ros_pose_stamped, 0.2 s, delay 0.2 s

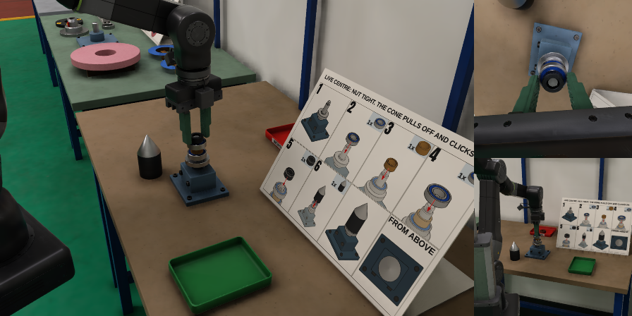R 444 -228 136, 0 0 -100, 99 -11 0, 38. Base. Camera -135 -875 595, 63 58 -51, 68 -74 0
pose: {position: {x: 0.4439, y: -0.2281, z: 0.1364}, orientation: {x: 0.744, y: 0.668, z: -0.001, w: 0.000}}
gripper: {position: 0.0376}
base: {forward: 0.0000, left: 0.0000, turn_left: 0.000}

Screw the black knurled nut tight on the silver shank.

pose: {position: {x: 0.4436, y: -0.2285, z: 0.1362}, orientation: {x: 0.472, y: 0.882, z: -0.001, w: -0.001}}
base: {forward: 0.0002, left: 0.0001, turn_left: -0.001}
